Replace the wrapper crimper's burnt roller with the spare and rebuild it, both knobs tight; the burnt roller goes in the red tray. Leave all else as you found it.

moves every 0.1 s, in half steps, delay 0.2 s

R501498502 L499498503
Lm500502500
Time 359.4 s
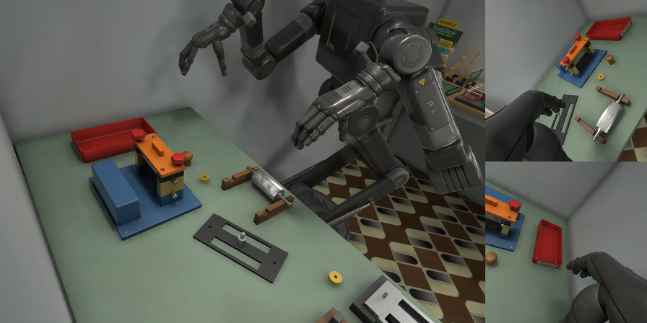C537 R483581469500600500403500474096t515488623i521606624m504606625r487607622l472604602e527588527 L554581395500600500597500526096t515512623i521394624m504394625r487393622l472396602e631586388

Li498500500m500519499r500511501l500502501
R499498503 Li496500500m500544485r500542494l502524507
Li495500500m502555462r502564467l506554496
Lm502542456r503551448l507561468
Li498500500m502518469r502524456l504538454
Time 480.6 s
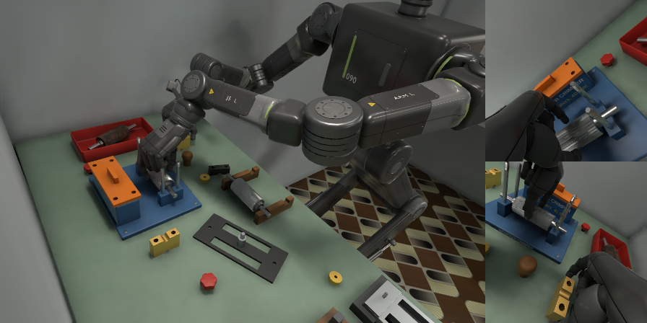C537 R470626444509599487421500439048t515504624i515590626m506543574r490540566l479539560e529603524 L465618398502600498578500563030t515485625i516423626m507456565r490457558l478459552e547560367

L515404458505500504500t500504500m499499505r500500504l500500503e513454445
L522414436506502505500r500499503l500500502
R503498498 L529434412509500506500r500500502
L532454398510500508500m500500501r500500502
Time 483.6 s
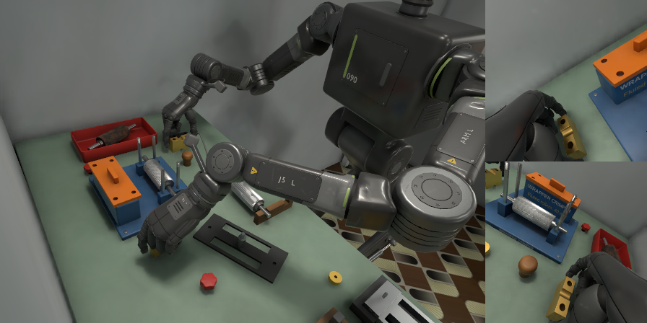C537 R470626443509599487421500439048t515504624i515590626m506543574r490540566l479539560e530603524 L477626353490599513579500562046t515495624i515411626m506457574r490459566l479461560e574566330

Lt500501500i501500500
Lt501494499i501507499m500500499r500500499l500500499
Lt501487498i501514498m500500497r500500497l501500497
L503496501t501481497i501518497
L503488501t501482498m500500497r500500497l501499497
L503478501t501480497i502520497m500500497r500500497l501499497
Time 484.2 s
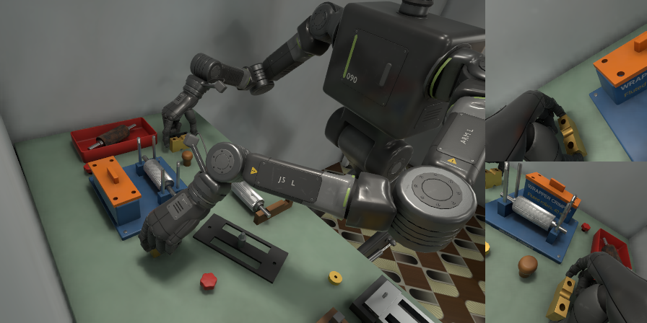C537 R470626443509599487421500439048t515504624i515590626m506543574r490540566l479539560e530603524 L477626353490599513579500562035t515488624i515419625m506457573r490459565l479461558e574566330

L501456502m500500497
L501438504m500500497r500500497l500500498
L500412510m500500497l500500498e493458490
L501400519m500500497r500499497l500500498e488450494
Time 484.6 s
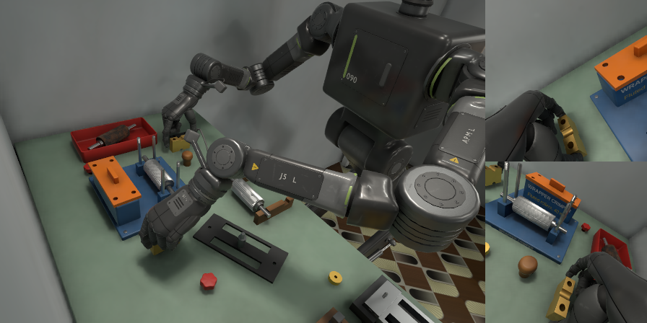C537 R470626443509599487421500439048t515504624i515590626m506543574r490540566l479539560e530603524 L478622353490599513579500562034t515487624i515420625m506457569r490459561l479460555e574564329

L499396534e481450501
L496404551m501500497r500499498l500499499e472454512
L494422569
L493438585m500499498r499499498l500499499
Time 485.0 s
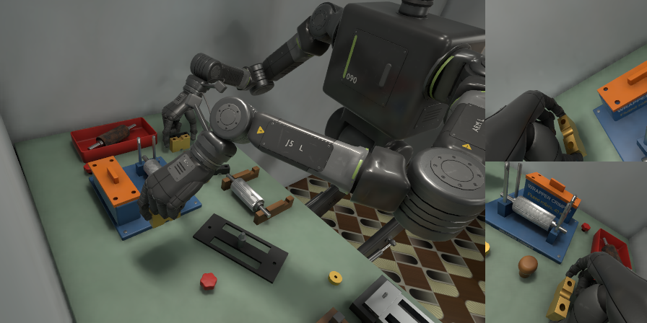C537 R470626443509599487421500439048t515504624i515590626m506543574r490540566l479539560e530603524 L477604357489599513579500562034t515487624i515420625m506456566r490459558l479460552e572555328

L494462594
L495482591
L496496576
L497502553e476498531
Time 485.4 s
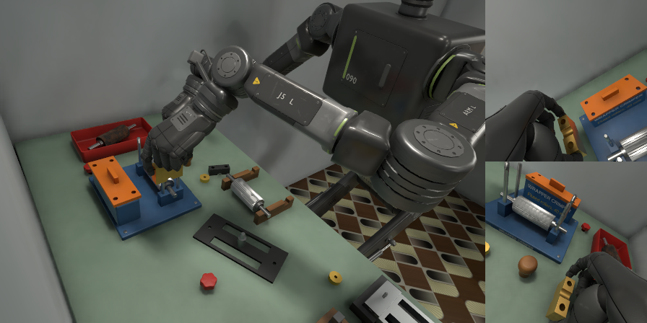C537 R470626444509599487421500439048t515504624i515590626m506543574r490540566l479539560e529603524 L475591373490599513579500562034t515487624i515420625m506456563r490458556l479459551e564550334

L500502529
hold
hold
hold
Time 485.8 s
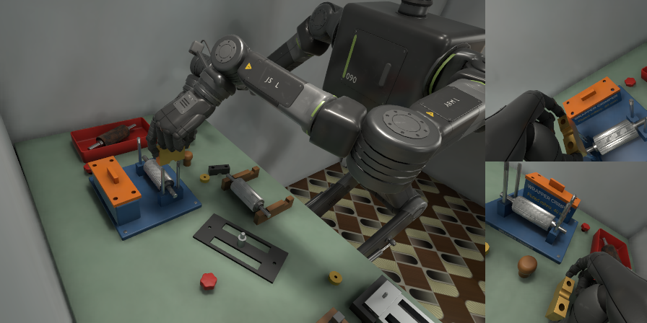C537 R470626444509599487421499439048t515504624i515590626m506543574r490540566l479539560e530603524 L474592385490599513579500562034t515487624i515420625m506456563r490458556l478459551e558550341

hold
L502502499
L502508499
L502512499
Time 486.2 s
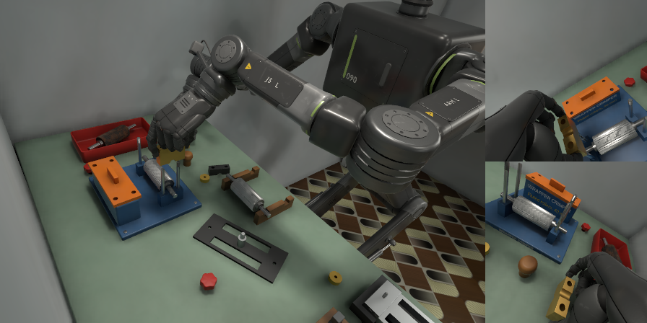C537 R470626443509599487421500439048t515504624i515590626m506543574r490540566l479539560e530603524 L474592386490599513579500562034t515487624i515420625m506456563r490458556l478459551e558550341

L502510499
L503508498
L503506498
hold
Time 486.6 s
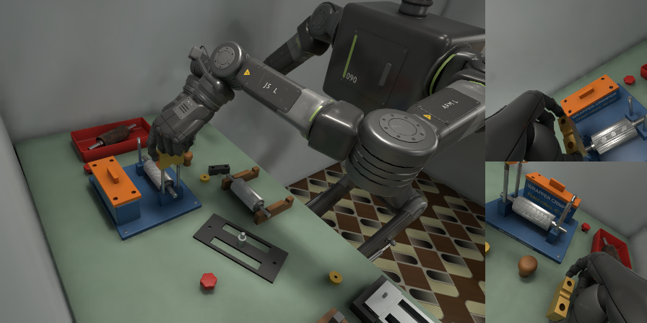C537 R470626444509599487421500439048t515504624i515590626m506543574r490540566l479539560e530603524 L474595385490599513579500562034t515487624i515420625m506456563r490458556l478459551e558551341

hold
hold
L503500501
L503506501
L503516498
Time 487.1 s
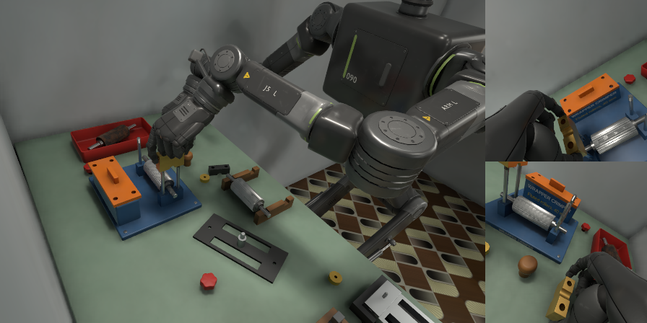C537 R470626444509599487421500439048t515504624i515590626m506543574r490540566l479539560e530603524 L474596385490599513579500562034t515487624i515420625m506456563r490458556l478459551e559552341

L505526497
L505542497
L503548498500500500500
L503546498e501518504
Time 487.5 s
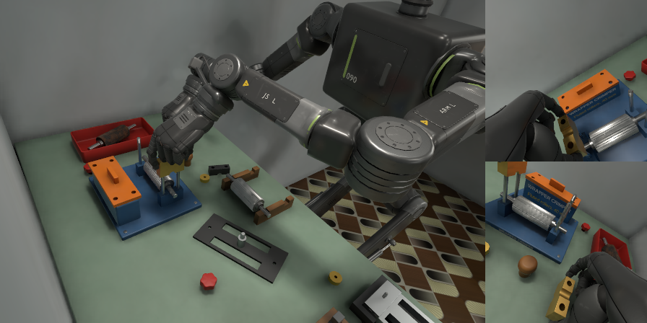C537 R470626444509599487421500439048t515504624i515590626m506543574r490540566l479539560e530603524 L474601385490599513579500562034t515487624i515420625m506456563r490458556l478459551e559554341

L503536498
L503528498
L503522498
L503516501
